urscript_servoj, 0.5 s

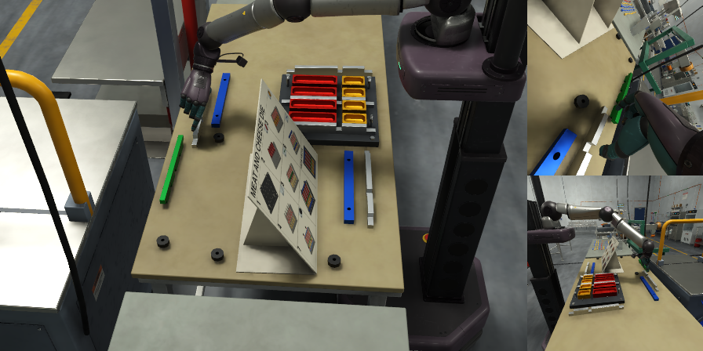R joints 0 94 -41 43 -86 -71 32, 699 -40 919, 28 0 -96, 0 100 0, 51, tips 15 2 125, 15 92 125, 6 43 74, -10 40 66, -21 39 59. Torso joints 932. Base. Camera 342 1354 2058, 9 -71 -70, -100 -9 -3
servoj([-0.0047, 1.6434, -0.7171, 0.7487, -1.4957, -1.2424, 0.5600])
rq_move(119)
set_thumb([0.015, 0.002, 0.125])
set_index([0.015, 0.092, 0.125])
set_middle([0.006, 0.043, 0.074])
set_ring([-0.010, 0.040, 0.066])
set_little([-0.021, 0.039, 0.059])
set_torso([0.932])
set_base([0.000, 0.000, 0.0000])

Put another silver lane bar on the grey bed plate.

servoj([0.0029, 1.6711, -0.7079, 0.7261, -1.4819, -1.2155, 0.5542])
set_thumb([0.015, 0.001, 0.125])
set_middle([0.007, 0.043, 0.074])
set_ring([-0.010, 0.040, 0.065])
set_little([-0.022, 0.039, 0.060])
